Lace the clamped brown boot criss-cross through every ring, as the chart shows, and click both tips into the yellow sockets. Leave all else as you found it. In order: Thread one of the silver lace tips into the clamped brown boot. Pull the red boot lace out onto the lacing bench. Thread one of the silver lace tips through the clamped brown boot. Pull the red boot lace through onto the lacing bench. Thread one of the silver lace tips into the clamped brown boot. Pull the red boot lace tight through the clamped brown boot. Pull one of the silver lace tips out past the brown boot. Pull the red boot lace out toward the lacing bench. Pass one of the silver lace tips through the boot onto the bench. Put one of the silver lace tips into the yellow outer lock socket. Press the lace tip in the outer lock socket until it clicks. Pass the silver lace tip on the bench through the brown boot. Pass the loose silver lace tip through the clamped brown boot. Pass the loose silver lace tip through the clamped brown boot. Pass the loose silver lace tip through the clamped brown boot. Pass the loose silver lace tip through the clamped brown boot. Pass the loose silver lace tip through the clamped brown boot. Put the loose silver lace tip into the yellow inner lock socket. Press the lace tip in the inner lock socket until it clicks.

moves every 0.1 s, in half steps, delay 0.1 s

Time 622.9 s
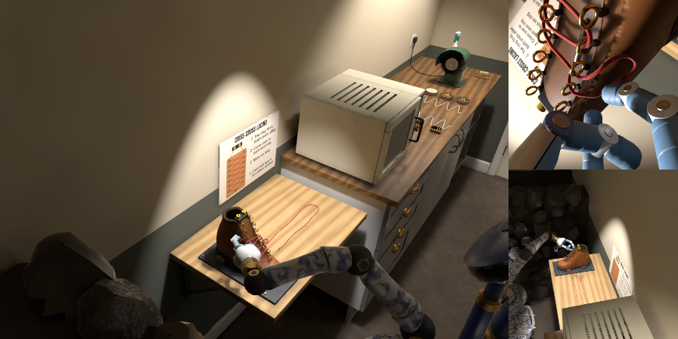C533 R499766543479525595406521474026t500529603i515509647m485509647e590745506

hold
R499502504
R498504509
R498506511
R500506508500498500500
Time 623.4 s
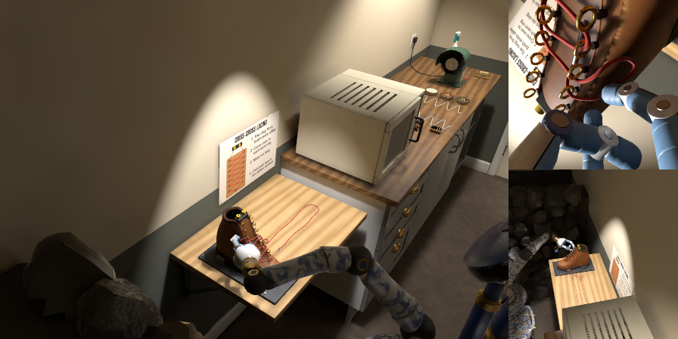C533 R498767544479525595406521474026t500529603i515509647m485509647e590745506

R499504506
hold
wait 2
Ri495497500m505497500
hold
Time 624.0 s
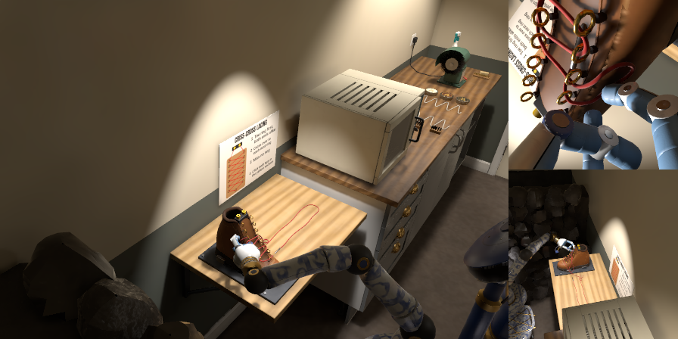C533 R498768545478525594406521473026t500529602i515509647m485509647e590745507

Ri495497500m505497500
Ri495496500m505497500
Ri496496500
Ri496495500
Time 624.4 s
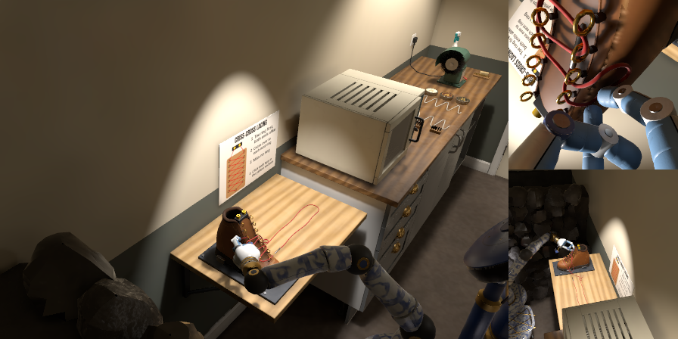C533 R498768545478525594406521473019t500529602i510507647m490506647e590745507

Ri496494500
Rt500499497i495493498
Rt500499498i495492496
Rt500499498i496492496
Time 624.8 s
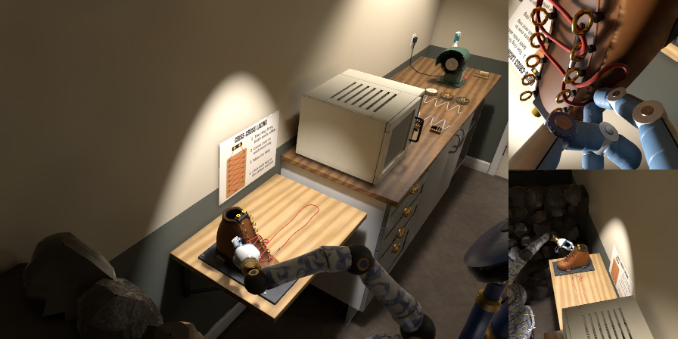C533 R498768544478525594406521473015t500528602i507505648m492504647e590745507

Rt500499498i500493497
Rt500500499i503495498
Ri505497499
R502500501t500501501i506499500
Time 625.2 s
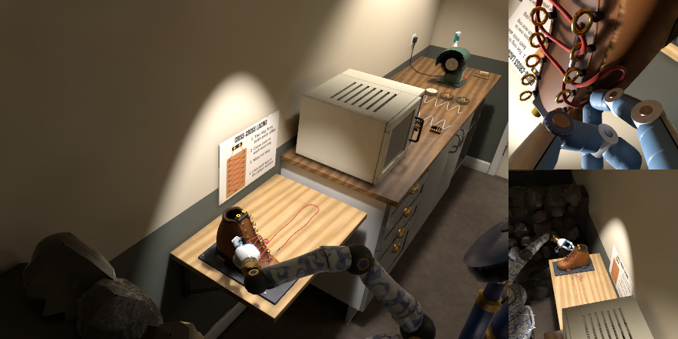C533 R498768544478525594406520473013t500527599i506502646m491504647e590745507

R501500498t500500501i507500501
R498498492t500500502i506502502
R495498489i504503503
R495498487t500500499i498503502
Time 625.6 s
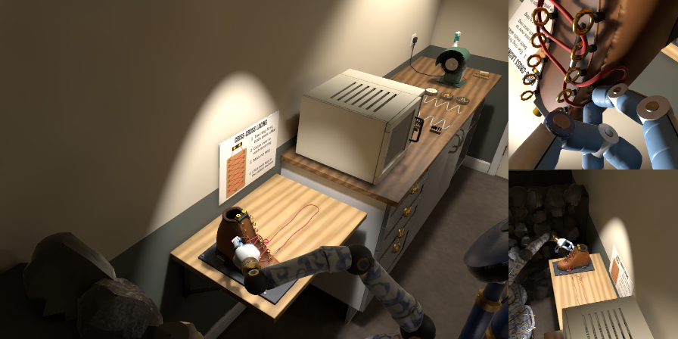C533 R498768544478525594406521473016t500528600i511502646m492504647e590745506

Rt500499497i496501500
Ri495499499
hold
hold
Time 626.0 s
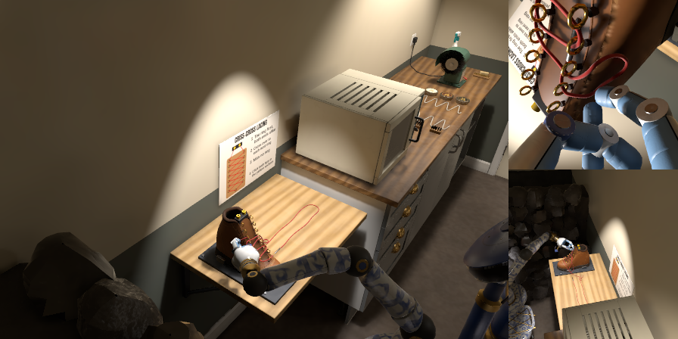C533 R498767542478525594406521473015t500527598i509505647m492504647e589745505

Rt500501501i505503500m495503500
hold
Rt500501502m495503500
Rt500501502i503502500
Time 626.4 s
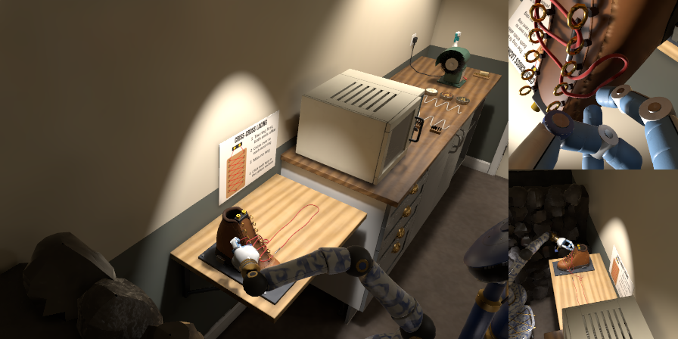C533 R498768542478525594406521473020t500528599i511506647m489506647e589745505

hold
Rt500499499
Rt500499498
Rt500499498
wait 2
R500498500495498495500t500500501
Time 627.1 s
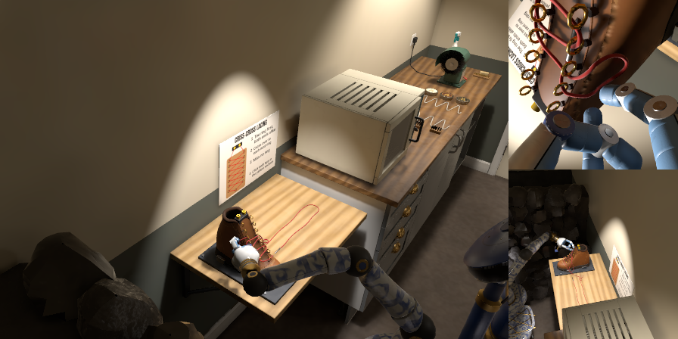C533 R498768542478525594406521473023t500527599i513508647m487507647e589745505

R500498500487496489500
R501494504475492481500t500501502
R501494506466486477500t500501502
R501492506461482474500
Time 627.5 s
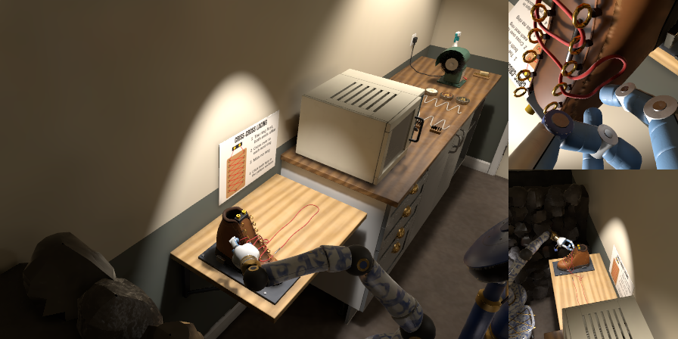C533 R497768542478535591409525468023t500528600i513508647m487507647e590745506

R501492506461478472500t500500502
R501494506461476474500
R501494506462476478500t500500501
R499496506472482484500
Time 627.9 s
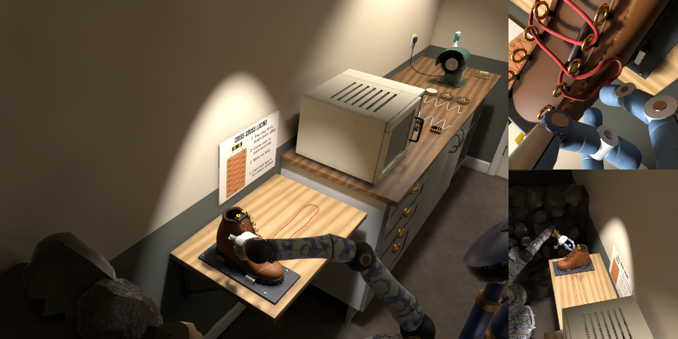C533 R498767543475562574420530448023t500528602i513508647m487507647e592744510

R499498504481488490500
R500498502491494496500
hold
hold
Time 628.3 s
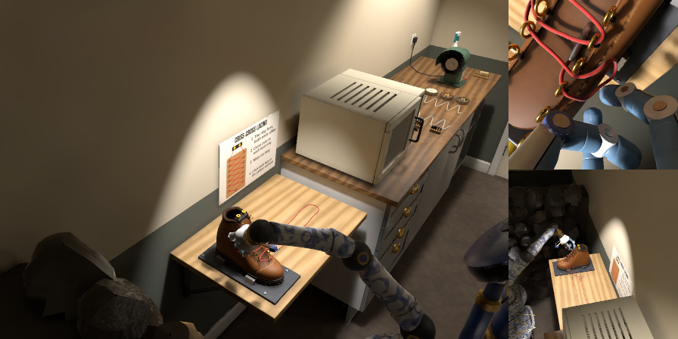C533 R498766543474575561429527436023t500528602i513508647m487507647e590746512

hold
R501502506
R500502510500500498500
R501502512
R502502508
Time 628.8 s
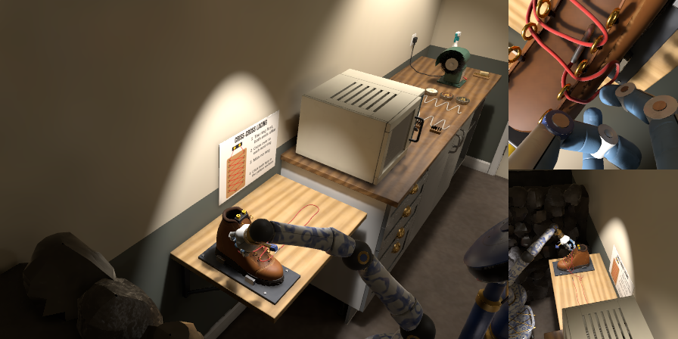C533 R498767544474575561429528436023t500528602i513508647m487507647e591746513

Re500502510
hold
hold
hold
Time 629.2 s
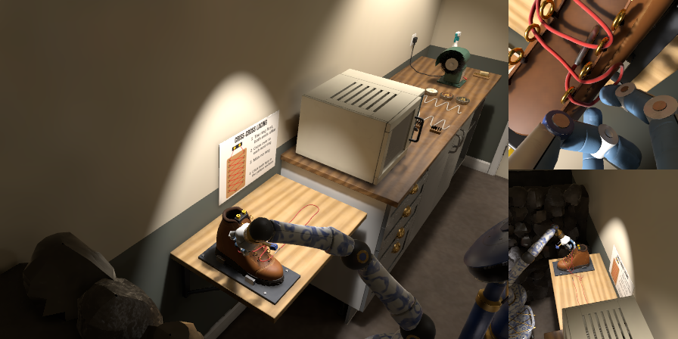C533 R498767545474575561429528435023t500528602i513508647m487507647e590747514

hold
hold
R500498502
hold
hold
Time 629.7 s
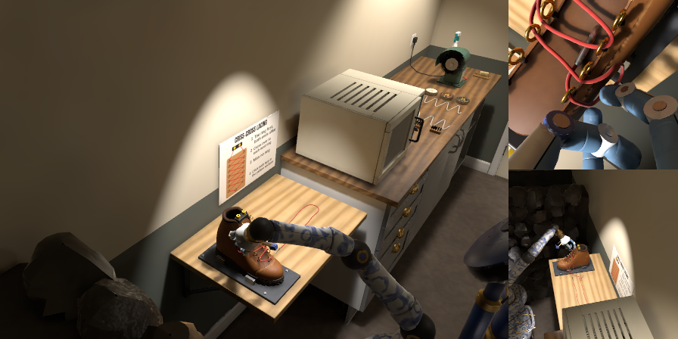C533 R498767545474575561429528435023t500528602i513508647m487507647e590747514

hold
Ri495497500m506497499
hold
Ri494497500
hold
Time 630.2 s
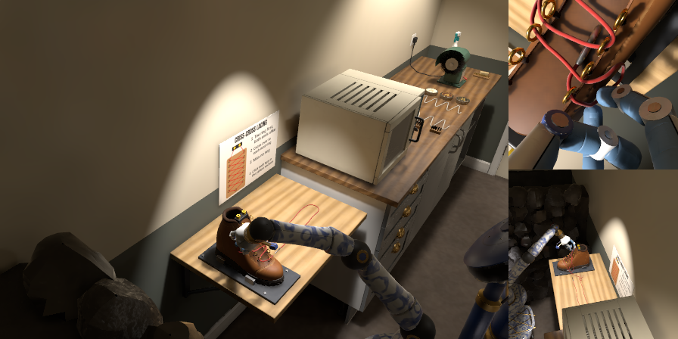C533 R498767545474575561429528435017t500528602i510506647m491505647e590747514

Rm501499500
hold
Rt500500499
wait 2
Ri497498498m503499499
Rt500499498
hold
Rt500499498
hold
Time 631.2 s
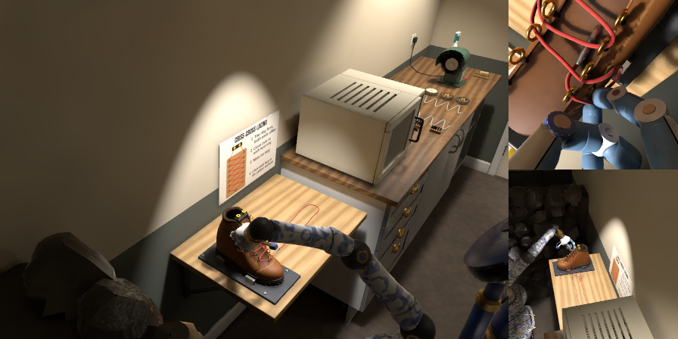C533 R498767545474575561429528435013t500527599i508504647m493503646e590747514

R500500502
hold
Rt500500501i496499498m503500499
Rt500501501i494499496m504499497
Rt500501502i492498496m505499497
Ri492498495m507499496
Rt500499499m508499496
Rt500499498i491497495m509498496
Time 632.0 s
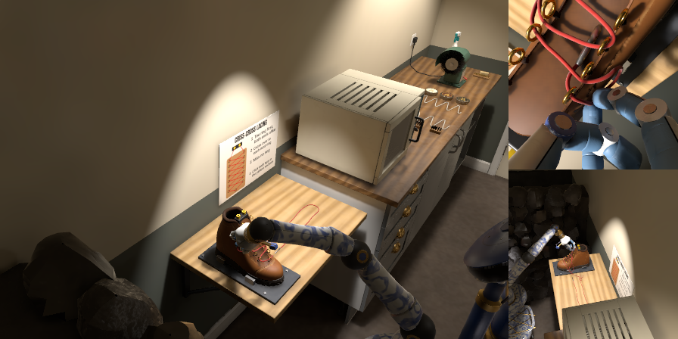C533 R498767546474575561429528435013t500528600i508504646m493503645e590747514

Ri489497494m510498495
R501498498499500502500t500500499m511498496
R503496495497496507500i488498495m511499496
R504494491496492511500i492499497m506499498
R504492489493490514500t500500501i495499498m503500499
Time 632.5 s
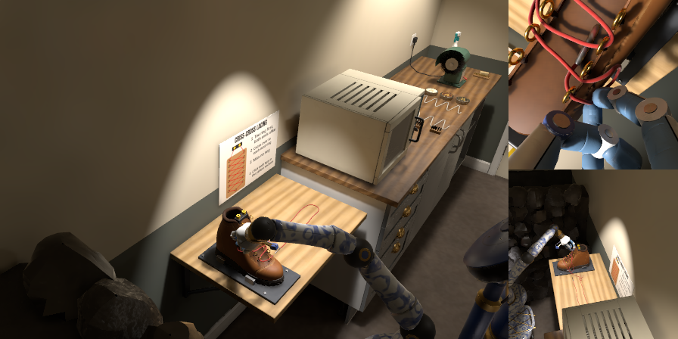C533 R498767545471575559429525434013t500527599i508503647m494503646e592745515

R502492489493492512500i496499498m501500499
Rt500501502i497500498
hold
Rt500500499i497500499
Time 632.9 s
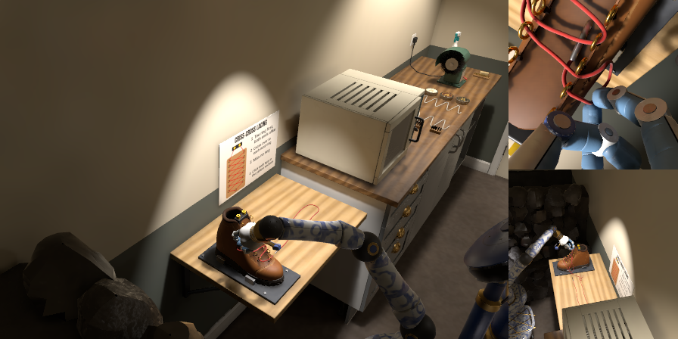C533 R498765543464575556431518430013t500528600i508503646m493503646e598741518

R501496498499496504500t500499498
R502494491496492509500
R504490489494490512500
R501492487494490510500
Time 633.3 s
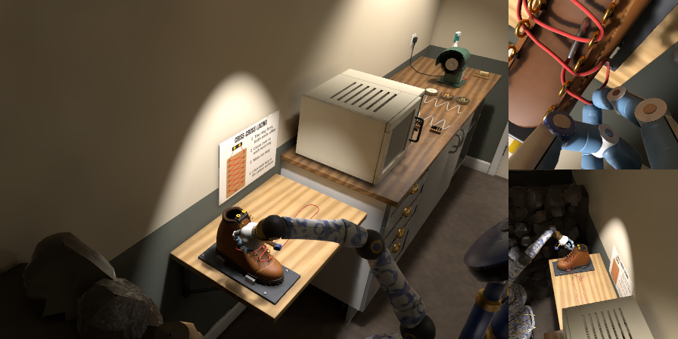C533 R498765542459574553433514428013t500527599i508504646m493503646e601740519

R503494493497494507500
Rt500500501
R500500500t500501502
Rt500501502
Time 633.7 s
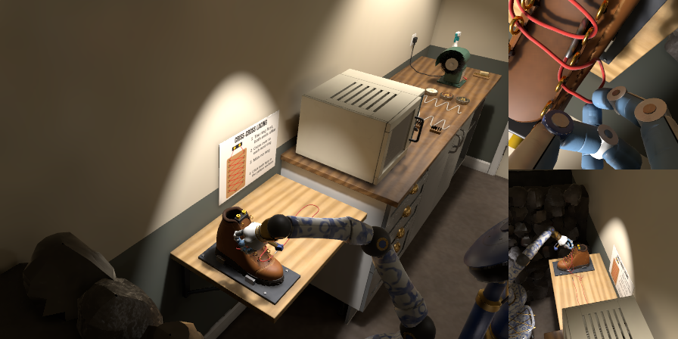C533 R499764541454573550435510425013t500527599i507504646m493503646e606737520

hold
Rt500500498
Rt500499498
Rt500499498
R499498496499496504500
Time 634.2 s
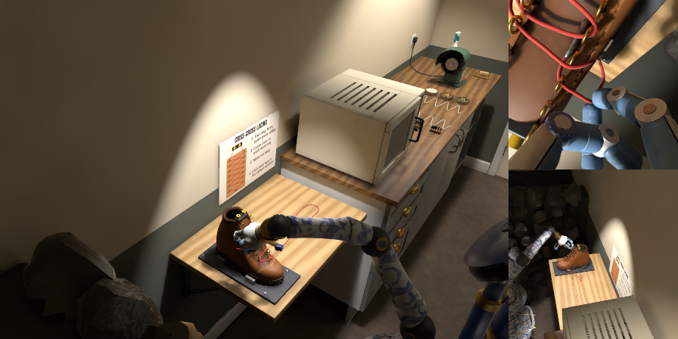C533 R498764540454573550435510425013t500528599i507504646m493503646e605737520

R498498492497494507500
R498496490498494511500t500500501
R495498489498492511500
R495498489498492511500t500501502
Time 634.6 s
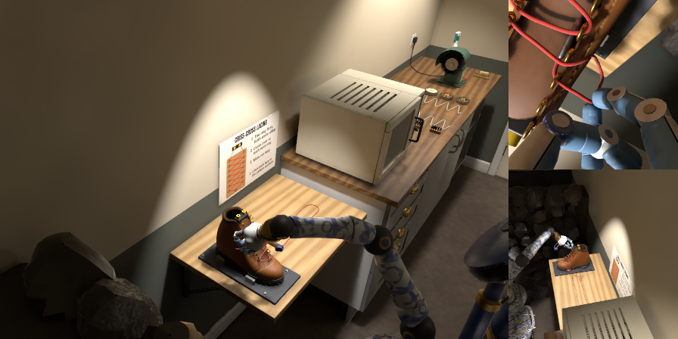C533 R498763539449572548437507423013t500527598i507504646m493503646e608736521

R495498489498492511500t500501502
R496498491498492511500
R499498494498494509500t500500498
R499498496t500499498
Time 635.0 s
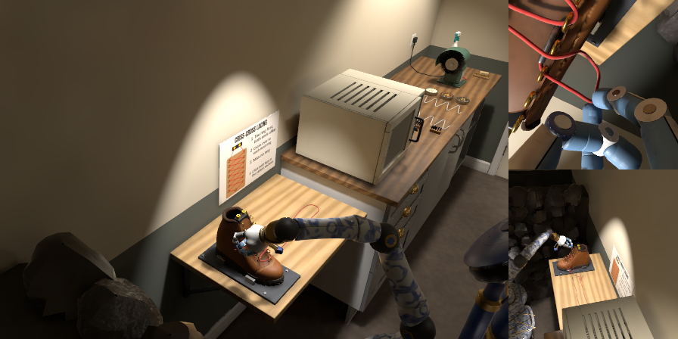C533 R497763537442568544441501420014t500528601i507504646m493503646e613734522

Rt500499498
hold
hold
Rt500500501
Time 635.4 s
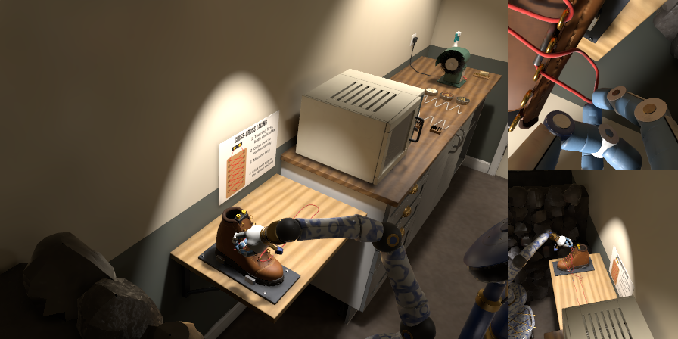C533 R496763536440567543442500419013t500527599i507504646m493503646e614734522

hold
Rt500501502
Rt500501502
R500496500
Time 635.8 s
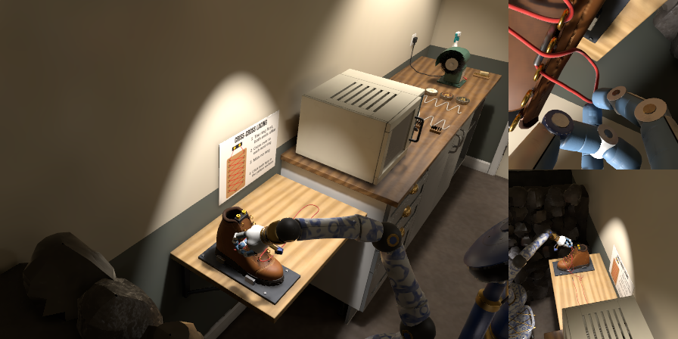C533 R496763536440567543442500419013t500527600i507504646m493503646e614734522

R500492502t500499498
R499490502t500499498
R499490502t500499498
R498488500
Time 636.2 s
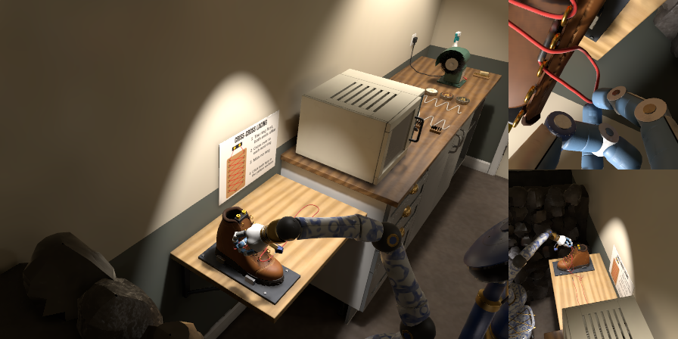C533 R496762536440567543442500419013t500527599i507504646m493503646e613734522

R498488500
R498490500
R498494499t500500501
R500494498t500501502
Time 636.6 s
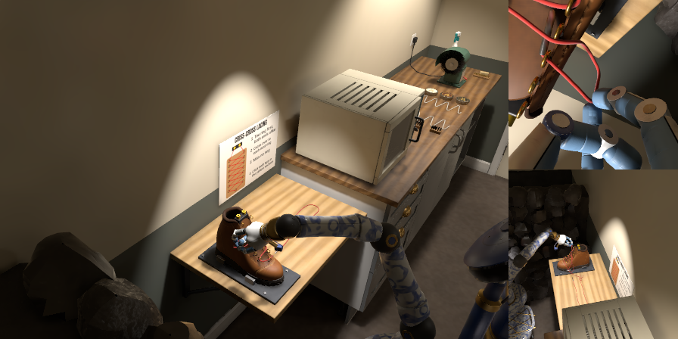C533 R496760537440567543442500419013t500527599i508504646m493503646e613734521

R497496497t500501502
hold
Rt500500498
Rt500499498
